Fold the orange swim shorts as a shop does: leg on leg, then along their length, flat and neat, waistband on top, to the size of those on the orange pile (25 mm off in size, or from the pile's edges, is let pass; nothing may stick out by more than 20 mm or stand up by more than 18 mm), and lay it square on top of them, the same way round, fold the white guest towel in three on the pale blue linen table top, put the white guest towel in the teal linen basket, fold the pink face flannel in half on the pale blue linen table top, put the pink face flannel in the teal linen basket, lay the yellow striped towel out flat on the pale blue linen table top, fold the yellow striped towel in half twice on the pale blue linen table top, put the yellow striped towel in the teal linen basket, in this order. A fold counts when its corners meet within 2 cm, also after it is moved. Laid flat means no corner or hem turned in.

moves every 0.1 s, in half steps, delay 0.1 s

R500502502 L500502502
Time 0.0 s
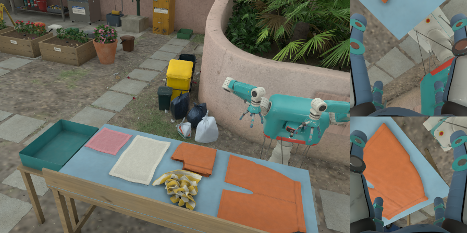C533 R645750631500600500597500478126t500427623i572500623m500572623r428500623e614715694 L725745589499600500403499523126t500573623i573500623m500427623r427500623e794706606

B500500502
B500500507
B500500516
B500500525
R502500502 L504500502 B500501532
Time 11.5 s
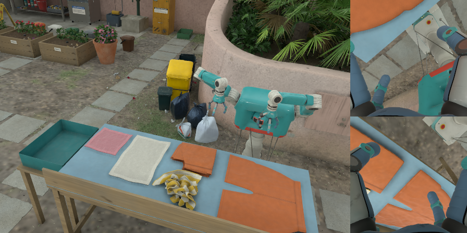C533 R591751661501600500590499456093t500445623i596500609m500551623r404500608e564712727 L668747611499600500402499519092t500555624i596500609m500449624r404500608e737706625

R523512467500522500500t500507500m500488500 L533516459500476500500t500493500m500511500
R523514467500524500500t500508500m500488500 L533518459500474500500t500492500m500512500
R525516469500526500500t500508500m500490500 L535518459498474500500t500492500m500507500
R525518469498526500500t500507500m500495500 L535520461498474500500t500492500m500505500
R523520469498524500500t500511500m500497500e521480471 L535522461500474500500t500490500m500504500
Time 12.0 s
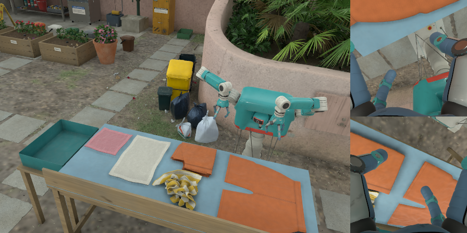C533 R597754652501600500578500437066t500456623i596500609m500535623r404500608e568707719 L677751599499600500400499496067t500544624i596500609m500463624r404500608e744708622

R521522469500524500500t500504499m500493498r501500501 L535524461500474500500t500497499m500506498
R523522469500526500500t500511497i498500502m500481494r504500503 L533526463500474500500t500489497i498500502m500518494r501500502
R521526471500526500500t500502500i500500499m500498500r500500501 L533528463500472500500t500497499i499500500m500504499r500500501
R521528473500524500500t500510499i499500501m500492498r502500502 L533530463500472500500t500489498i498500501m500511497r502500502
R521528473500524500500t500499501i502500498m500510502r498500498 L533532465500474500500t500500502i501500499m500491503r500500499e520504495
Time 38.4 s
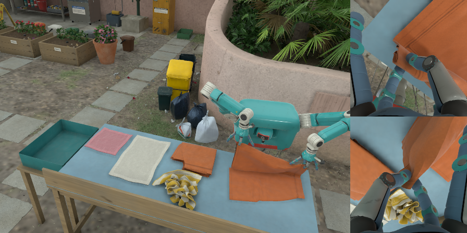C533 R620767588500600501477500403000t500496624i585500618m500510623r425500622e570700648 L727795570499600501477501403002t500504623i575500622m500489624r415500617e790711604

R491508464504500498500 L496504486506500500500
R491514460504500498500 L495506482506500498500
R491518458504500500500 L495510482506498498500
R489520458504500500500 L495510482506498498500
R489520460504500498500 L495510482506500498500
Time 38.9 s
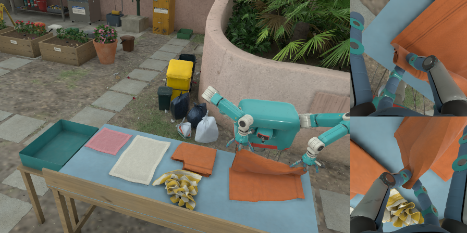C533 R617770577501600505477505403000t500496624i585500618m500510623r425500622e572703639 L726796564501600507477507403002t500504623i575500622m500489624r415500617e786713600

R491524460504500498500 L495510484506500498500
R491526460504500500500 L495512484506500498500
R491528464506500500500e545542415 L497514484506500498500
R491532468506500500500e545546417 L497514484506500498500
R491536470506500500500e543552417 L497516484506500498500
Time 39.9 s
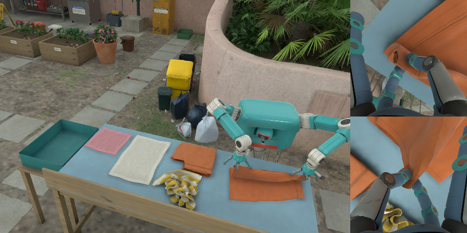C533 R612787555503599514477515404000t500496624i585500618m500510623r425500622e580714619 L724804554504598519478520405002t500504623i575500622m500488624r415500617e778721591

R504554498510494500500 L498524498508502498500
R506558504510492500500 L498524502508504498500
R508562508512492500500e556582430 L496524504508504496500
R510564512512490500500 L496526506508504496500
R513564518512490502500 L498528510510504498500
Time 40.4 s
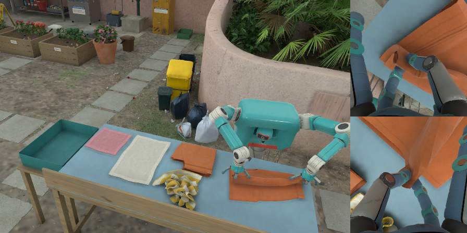C533 R610800547505598519478520405000t500496624i585500618m500510623r425500622e584724611 L723810550506597525478525406002t500504623i575500622m500488624r415500617e773727587

R515568526514490500500 L498530512510504498500
R519568531516488499500 L498528514510506496500m500535472
R521566535516486499500 L499528518510506496500
R523560541516486499500 L499526522508506498500
R526556547516486499500 L499524524508506498500
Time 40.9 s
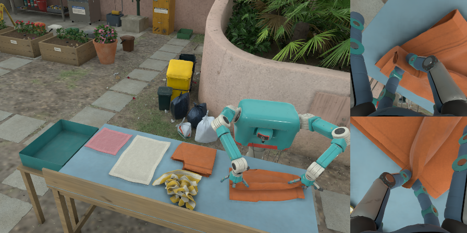C533 R609813542505597524478524405000t500496624i585500618m500510623r425500622e588735604 L723816547507595531478532408002t500504623i575500622m500488624r415500617e769733583

R530550551 L497520526
R530544555514484500500 L497516528506508496500
R530534557 L499512528
L499508530506508498500
hold
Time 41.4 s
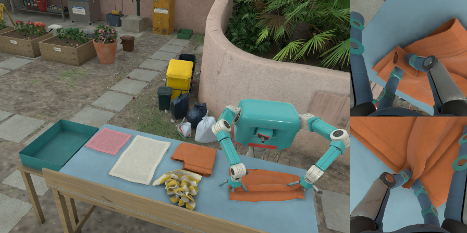C533 R608820541506597525478526406000t500496624i585500618m500510623r425500622e589740602 L722819546508594533479534408002t500504623i575500622m500488624r415500617e767736582

hold
L499508530
hold
hold
R532524557 L499510530
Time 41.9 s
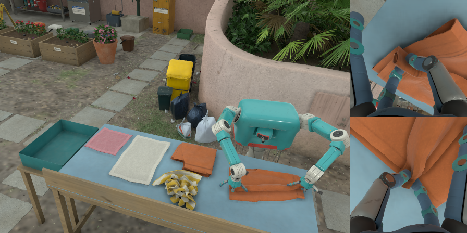C533 R608820541506597525478526406000t500496624i585500618m500510623r425500622e589740602 L723819546508594533478534409002t500504623i575500622m500488624r415500617e767736582

hold
hold
hold
R532522559
hold
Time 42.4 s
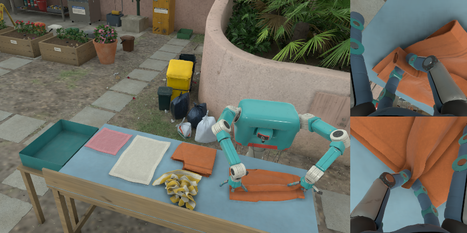C533 R608820541506597525478526406000t500496624i585500618m500510623r425500622e589740602 L723820546508594533479534409002t500504623i575500622m500488624r415500617e767736582

R530524555t500523483m500469476r499500500 L501508532502506498500t500479483i501500499m500533474
R526526551508484500500t500509491i504500497m500482487r492500496 L503508532496506500500t500492492i508500496m500520486r496500497
R526528549504484500500t500490498m500503497r486500492e543550473 L505508532492506502500t500511499i512500494m500499496r493500495
R526524549502486502500t500484500i509500493m500514500r485500490 L503508526490504502500t500515499i515500491m500488499
R527522545502486502500t500481501i509500493m500517502r487500491 L499508518490504500500t500519501m500485501
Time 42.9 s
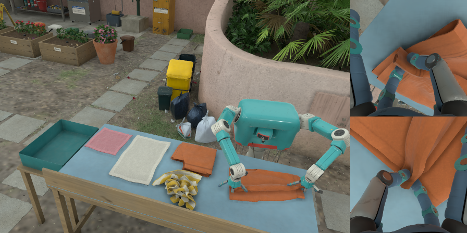C533 R607820540505597522478523405002t500493622i587500616m500509622r418500619e589739602 L723820547506596529478529407004t500507622i582500619m500490622r413500616e770734583

R525524541504486502500i506500495m500513502r491500493 L496508510490506500500i506500495m500487502r497500497
R525522535504486502500t500495500i504500497m500505501 L494506502490506502500t500505501m500494501r497500497
R527520535502486502500 L494506500490504502500i503500497m500499500r497500497
R527522535502486502500 L494504500490504502500r497500497
R525524535502486502500r498500498 L494502502490504500500
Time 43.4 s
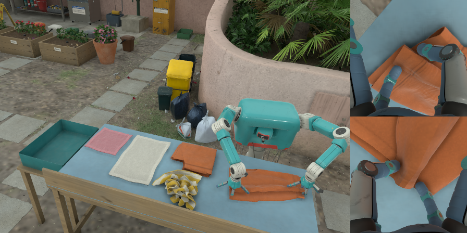C533 R607820536503599513477514404035t500476623i595500609m500524623r405500610e589738603 L722821544504598517477518404035t500524623i590500614m500476623r410500613e771732584

R527524535504486502500 L494502502488504500500
R529524535504486502500 L494504500488504502500
R531524537502486502500 L494504500490502502500
R531526537502484502500 L496502500490502502500
R531524539504484502500 L496502504490504500500
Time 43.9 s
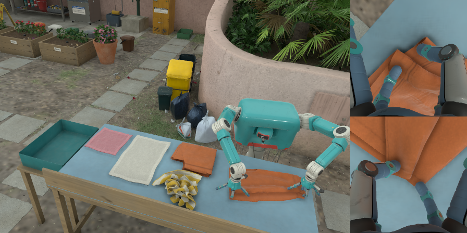C533 R605820531501600504477504403035t500476623i596500609m500524623r405500610e589738603 L721820538501600505477506403035t500524623i590500614m500476623r410500614e771731584

hold
L497504516
hold
hold
hold
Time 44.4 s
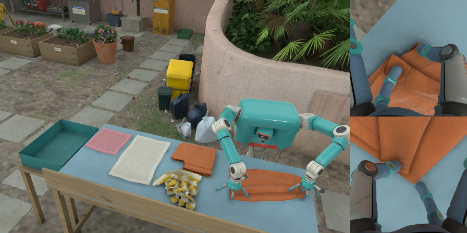C533 R605820529500600501478501403035t500476623i596500609m500524623r405500610e589738603 L721820536500600500477500403035t500524623i590500614m500476623r410500614e771730585

hold
R536526557
L499504520
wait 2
R534512555 L499494520
R536496555 L497480520e468522489
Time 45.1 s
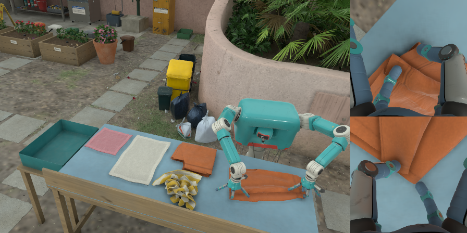C533 R605820529500600501478501403035t500476623i596500609m500524623r405500610e589737603 L721820536500600500477500403035t500524623i590500614m500476623r410500614e772730585

R538482557512486502500e545530477 L495464522
R540478557 L493458524
R544484557510484502500 L491466526502500500500
R544504561512482500500 L489482528502498498500
R544510561510480500500 L485490530502496498500
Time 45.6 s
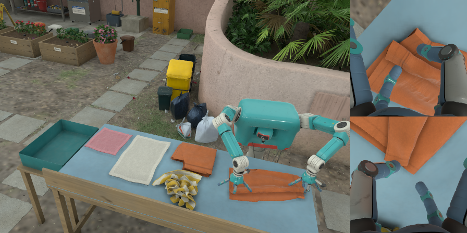C533 R607809531500600500479500402035t500476623i596500609m500524623r405500610e589730605 L719810538500600500479500402035t500524623i590500614m500476623r410500614e772724587

R548510563510480502500 L479492535500492498500
R552510566508480502500 L477494537500490498500
R556510566508480502500 L473496539500490498500
R556508564506482502500 L469496543500490500500
R560506564506484502500 L465496545500490500500
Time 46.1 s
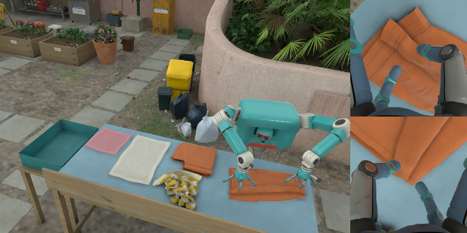C533 R616807537500600500489500401035t500476623i596500609m500524623r405500610e588725608 L713807544500600500488500401035t500524623i590500614m500476623r410500614e769720589

R562504566504486502500e541520475 L461496547500490500500
R562506566504486502500e541520475 L459498547500490498500
R554506556502488502500e541526471 L465498543500492498500
R541506545502490502500 L473500533498494500500
R523504531 L485500518
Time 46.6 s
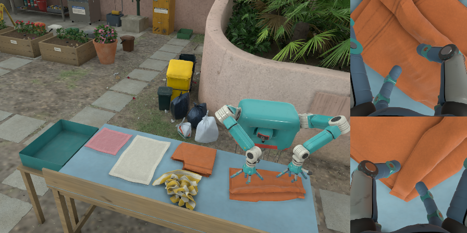C533 R630806548500600500497500400035t500476623i596500609m500524623r405500610e592719610 L703806555501600500497500400035t500524623i590500614m500476623r410500614e762716590

R509504520 L496500508500498500500
hold
R500506514502498500500
hold
R502504514
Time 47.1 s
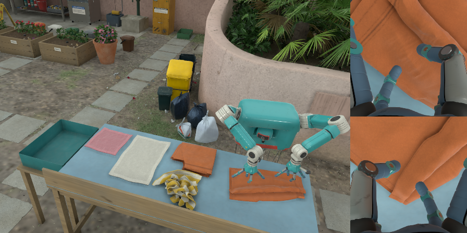C533 R631806549500600500498500400035t500476623i596500609m500524623r405500610e593718610 L701806556500600500498500400035t500524623i590500614m500476623r410500614e761715590

hold
R504504514502496502500t500492500m500508500 L500502504500502500500t500509500m500491500
R505504516502490502500t500483500m500517500 L498500504500508500500t500517500m500483500
R505506516502482500500t500477500m500524500 L498500502498514500500t500523500m500476500
R505506516502478500500t500475500m500527500 L498500502498518500500t500525500m500473500
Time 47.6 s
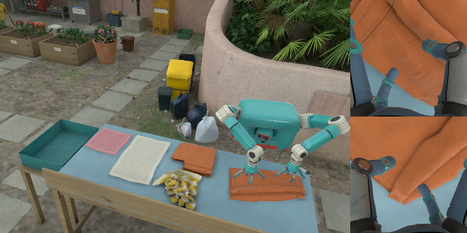C533 R632806549500600500503500400057t500464623i596500609m500534624r405500610e593718610 L701806556500600500494500400057t500536624i590500614m500465623r410500614e761716590

R504506514502474502500t500479500m500524500 L496502504500522500500t500521500m500477500
R504504514500470502500t500486500m500515499 L496502502500528500500t500514499
R507506516500464500500 L496502502500532500500
R507508516502462500500m500503499 L496502504500534500500
R506508514502460502500e523550465 L496504504500534500500
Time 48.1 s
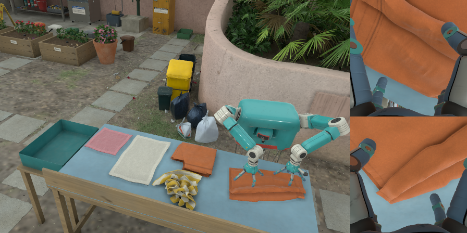C533 R632806550500600500529500404109t500439624i596500609m500561623r405500610e591720609 L700806556500600500469500405109t500561623i590500614m500439623r410500614e761718589

R506508514502458502500e523548467 L496504502498536500500
R507508516502458500500e521550467 L496504502498536500500
R507510516502460500500 L496506502500536498500
R506510514500460500500 L496508502500536498500
R506510514500458500500 L496506504500536500500
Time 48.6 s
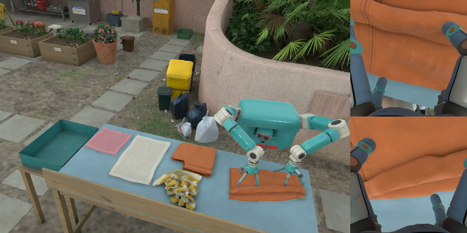C533 R633807550500600500561500421110t500438624i596500609m500562623r405500610e591722608 L699808555500600500439500421109t500562623i590500614m500439623r410500614e762721587

R507510516502458502500 L498506504500536500500
R506510514502460502500 L498508502500536500500
R506512514502460500500 L498508502500536500500
R504510514500458500500e521548469 L498510504500536500500e475544479
R504512514500458500500e523548469 L498508504500536500500
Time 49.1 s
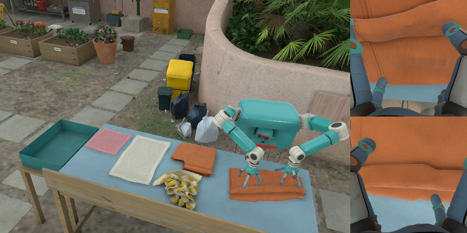C533 R634809550500600500586500449110t500438624i596500609m500562623r405500610e589726607 L699810555500600500416500446109t500562623i590500614m500439623r410500614e762724586

R506512514500460500500e523546471 L498508504498536500500
R504514514502460500500 L498510504500536500500
R504512512502458502500 L498510504500536500500
R504512512500458502500 L498510504500536500500
R504512514500460500500 L498510504500536500500
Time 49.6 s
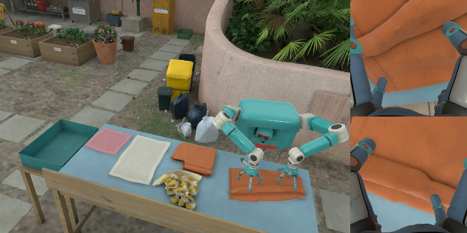C533 R634812550500600500599500483110t500438624i596500609m500562623r405500610e589728606 L698812555500600500402500478109t500562623i590500614m500439623r410500614e762727584

R502512514502466500500 L500512504500532500500
R502514514502474500500 L500512504498522500500
R504514512500482500500 L500512504498512500500
R504516512500490500500 L500514504500506498500
R504518514502494502500 L500518504500504498500
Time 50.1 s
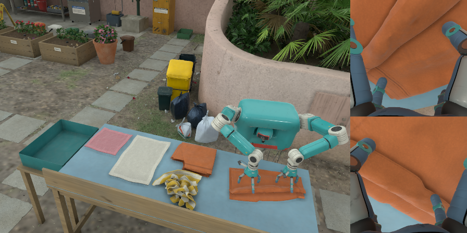C533 R634815550500600500600500507110t500438624i596500609m500562623r405500610e587731606 L698815555500600500400500500109t500562623i590500614m500439623r410500614e762730583

R504520512502494502500 L500520504
R504520512500494500500e531542473 L500520504500502500500
R504520514500494500500e527544475 L500518504
R504518514500494502500e529546473 L500518504498502500500
R502516514 L500516504498502500500
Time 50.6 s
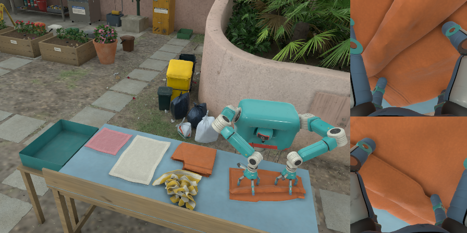C533 R635819550500600500599500510110t500438624i596500609m500562623r405500610e588733605 L698820555500600500400500502109t500562623i590500614m500439623r410500614e761733582

R502512512500496500500 L500514504500502500500
R504512512 L500510504500502500500
R504510512502496500500 L500506504
L502504506
hold
